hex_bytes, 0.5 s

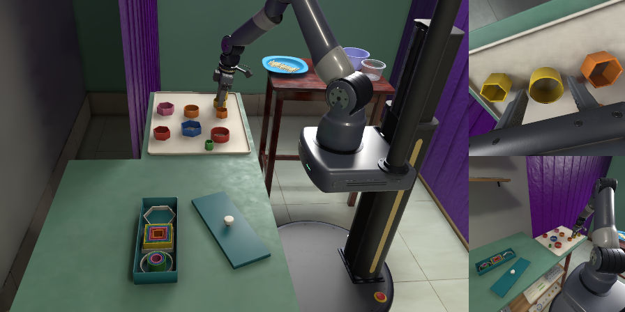R -14 719 1461, -18 98 -1, 10 0 -100, 64. Base. Camera 754, 3 56 83, 100 -6 0

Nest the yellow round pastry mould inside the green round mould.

8057FB825800800800A35800800800
